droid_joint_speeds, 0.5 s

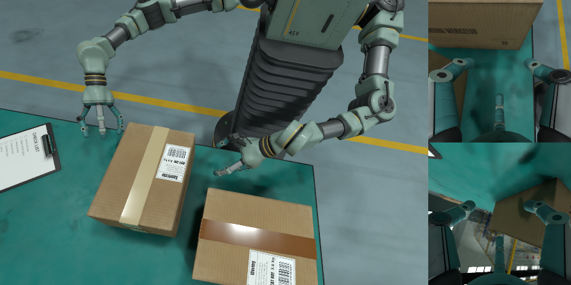R joints 20 72 -14 69 -90 57 40, 544 -618 920, 74 22 -64, -17 98 14, 95, tips 0 -55 147, 48 28 147, -48 28 147. L joints 73 0 -79 65 -110 63 -107, 560 -210 905, 6 -66 -75, -85 -42 30, 95, tips 0 56 147, 48 -28 147, -48 -28 147. Torso joints 365. Camera 863 -251 1523, -51 -1 -86, -16 98 9

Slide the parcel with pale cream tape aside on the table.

[0.22, -0.22, -0.14, -0.19, -0.14, -0.02, -0.05, 0.33, 0.000, 0.000, 0.000, 0.000, 0.000, 0.000, 0.000, 0.000, 0.000, -0.12, -0.20, 0.11, -0.34, 0.14, -0.23, -0.40, 0.32, 0.000, 0.000, 0.000, 0.000, 0.000, 0.000, 0.000, 0.000, 0.000, 0.000]
